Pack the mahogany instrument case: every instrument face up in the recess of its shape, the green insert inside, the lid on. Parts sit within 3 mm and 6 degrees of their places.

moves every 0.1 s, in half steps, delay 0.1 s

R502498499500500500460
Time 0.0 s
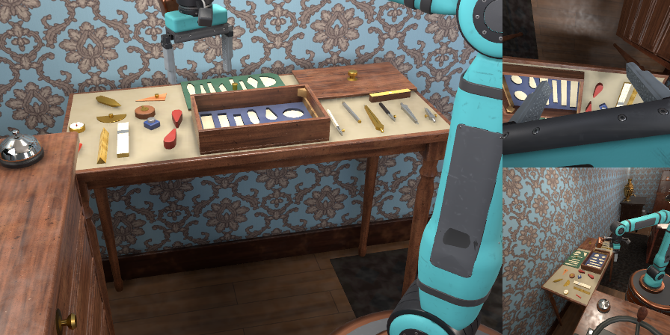C532 R471608513500600500414500449110

R500498500500500500460
R495498504500502500460
R480504514500504500464
R460514527500508500500
R431536547500512500500
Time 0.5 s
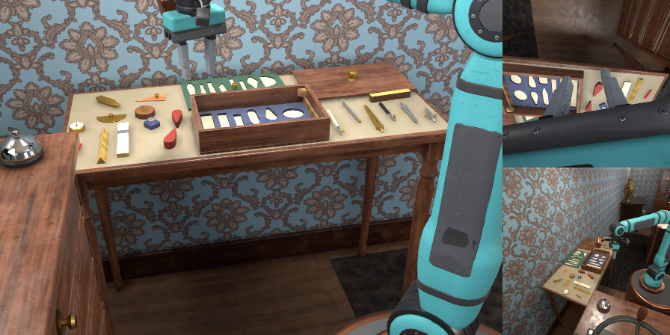C532 R469609515500600500413500450042

R406562565500516500500
R388592577501520502500
R378620584501522502500
R374640586501524502500
R372654587500524500500
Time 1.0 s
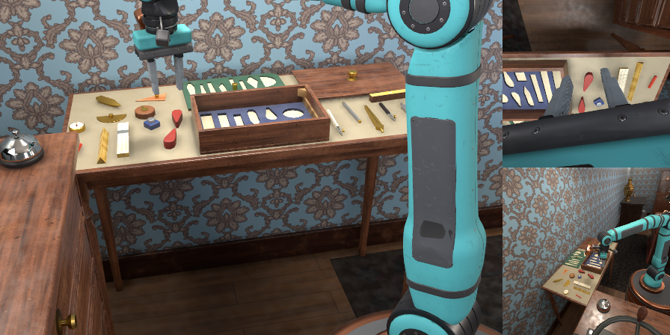C532 R446628531500600500407500463042

R372652587500522500500
R374642586501522502500
R386620578501520502500
R404592565501518502500
R430562549501514502500
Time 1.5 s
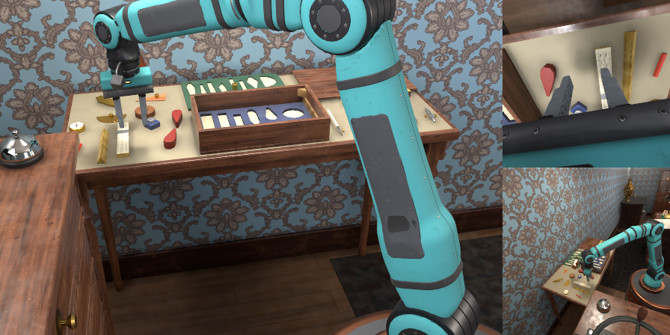C532 R424654546501600499403501476042

R457534531
R479516516
hold
hold
hold
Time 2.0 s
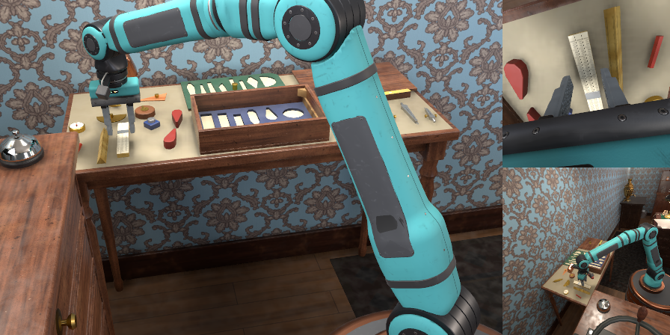C532 R416661552500600500402500481042

hold
hold
hold
R504494498
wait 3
R503496501
R501500508
R499506516
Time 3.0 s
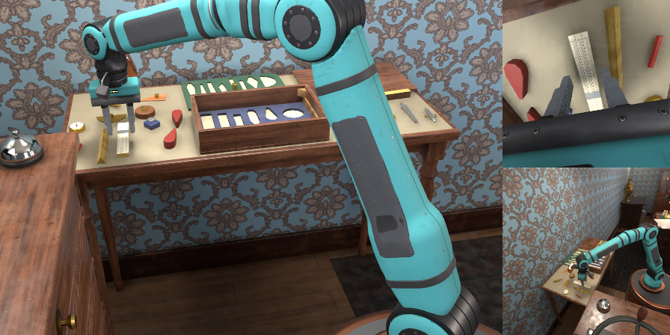C532 R416660552500600500402500481042

R497520528
R493528534
R495532528
R497528517
R501520506
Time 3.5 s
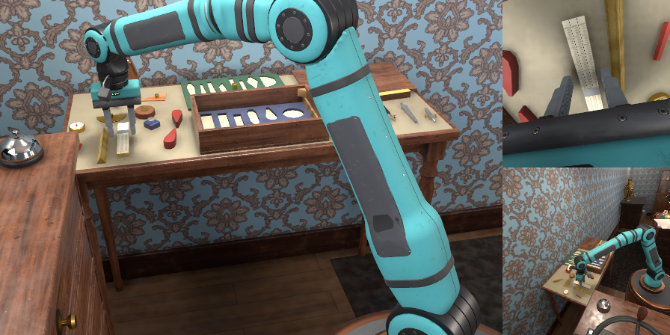C532 R415665557500600500402500481042

R503512501
hold
R502500499
hold
hold
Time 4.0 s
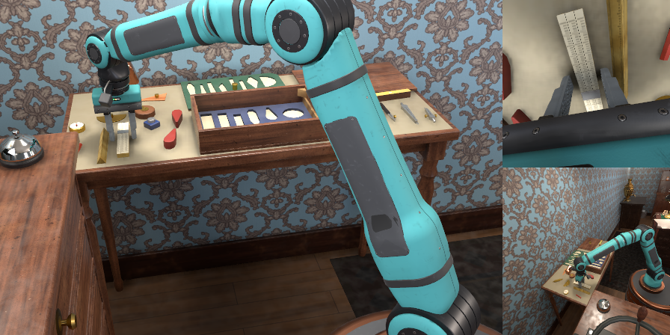C532 R415668558500600500402500481042

R502496499501500502483
hold
hold
R502496499500500500496
hold
hold
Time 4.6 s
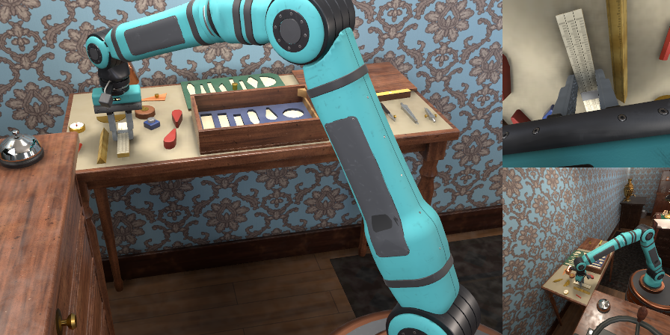C532 R415668558500600500402500481027

hold
R502494499
R502486499
R504476498
R507464501
R514452502
R538442507
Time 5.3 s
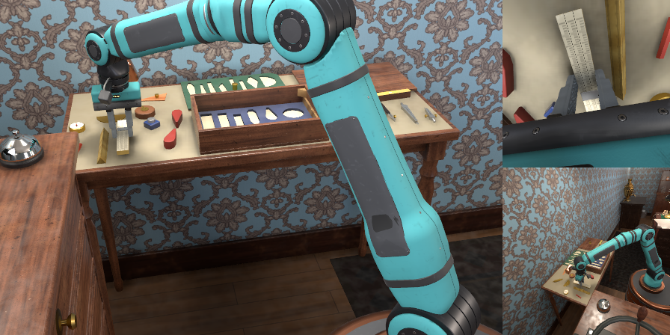C532 R415664558500600500402500481027

R567436511
R603436519
R632440526
R651450528
R661462530
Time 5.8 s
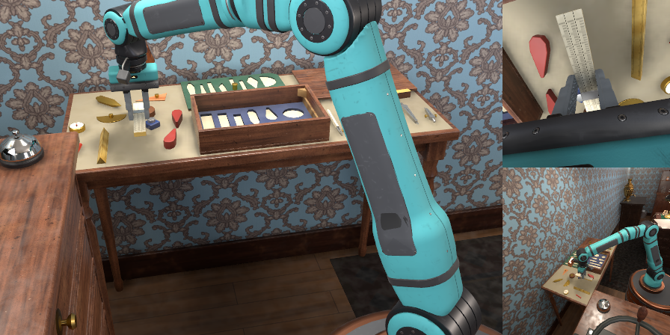C532 R429654560499600500402499481027

R663474529
R658484529
R639492525
R615500520
R576518514
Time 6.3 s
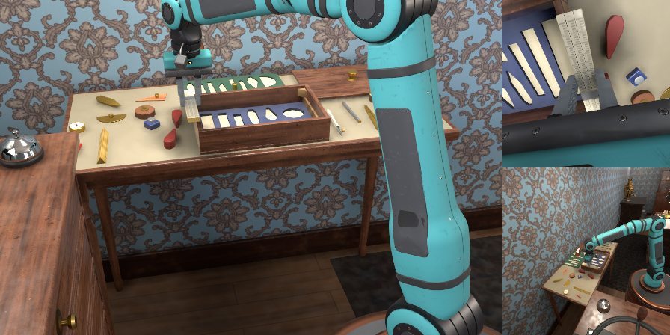C532 R460649566499600500402499481027

R545536508
R521554503
R509562500
R504554500
R502536499
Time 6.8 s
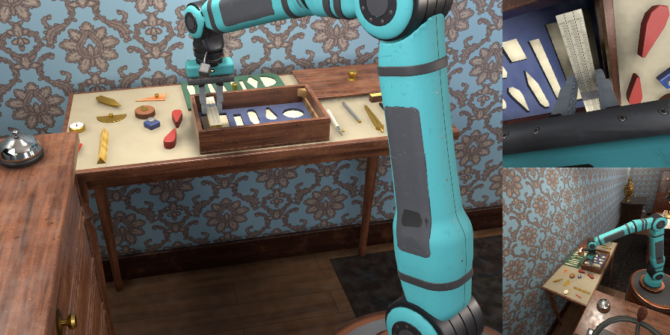C532 R471656568500600500402500481027

R502518499
hold
hold
hold
R499500498
R499504498
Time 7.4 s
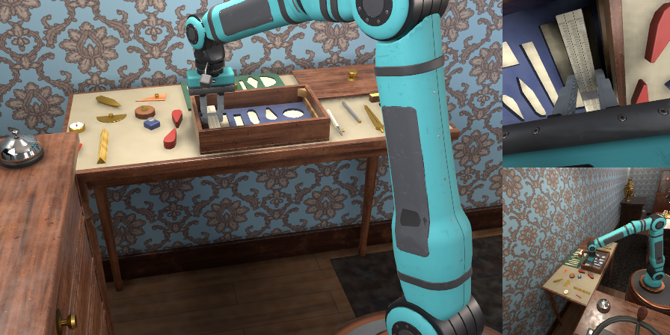C532 R471662568500600500402500481027

R499508498
R499512498
R499510498
hold
R502502499
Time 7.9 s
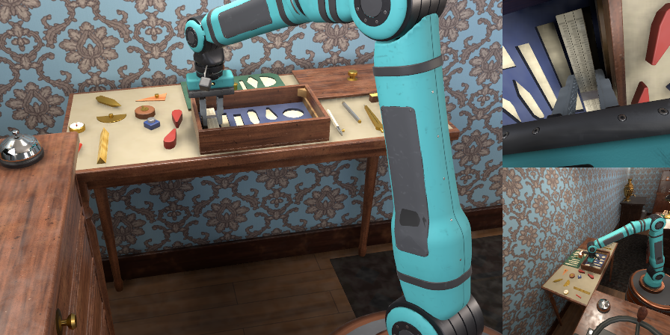C532 R470664568500600500402500481027

hold
hold
hold
R502496499500500500510
R502496499500500500504
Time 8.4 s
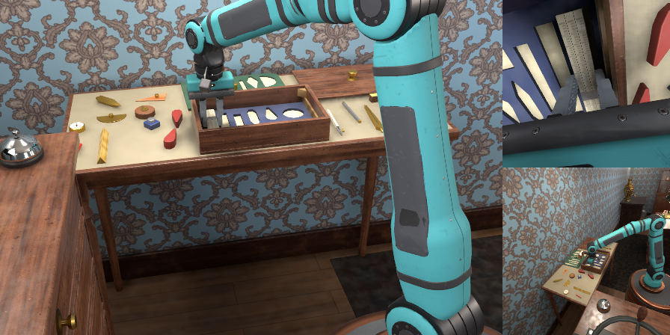C532 R470664568500600500402500481027

hold
hold
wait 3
R499498498502500499488
R495498498
R492498497
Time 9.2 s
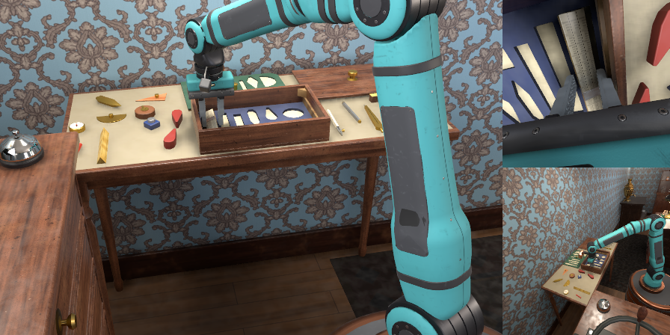C532 R470664568500600500402500481029

R492498497
hold
hold
R504498498
R506498499
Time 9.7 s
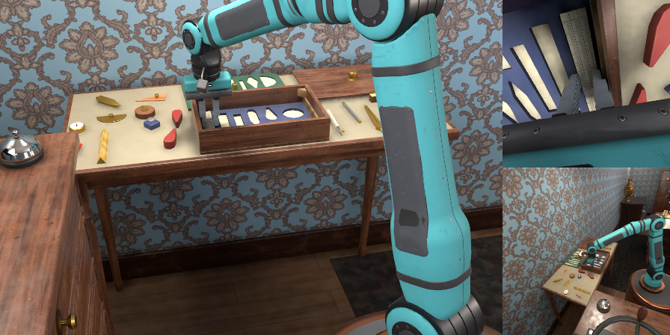C532 R469664567500600501402501481019

hold
hold
hold
hold
R502490499
R502480499
